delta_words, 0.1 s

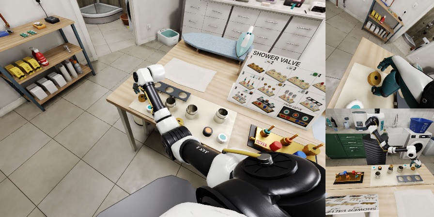R -110 577 568, 0 100 0, -72 0 69, 57, tips 15 11 124, 24 83 125, 6 83 126, -10 40 66, -21 39 60. Base. Camera 630, 2 78 63, 100 -2 0

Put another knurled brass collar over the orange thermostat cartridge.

R down 3 tipaway 0 open 1t500500500i500499500m500500500r500500500l500500500 B500500500
